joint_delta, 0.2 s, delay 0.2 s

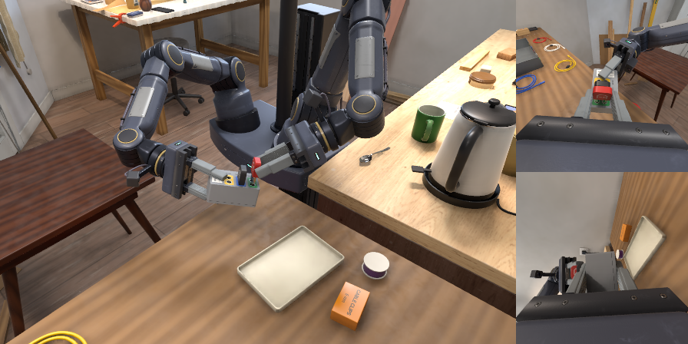R joints -26 73 14 47 57 65 155, 496 313 165, -33 93 -13, 23 -5 -97, 45. L joints 42 -4 -3 110 58 63 -118, 425 364 209, 76 -50 -43, -59 -80 -11, 31. Torso joints 463. Camera 841 798 641, -55 -59 -60, -73 68 0

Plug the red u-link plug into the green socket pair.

R501501502501503501501490 L500511498503508499484469
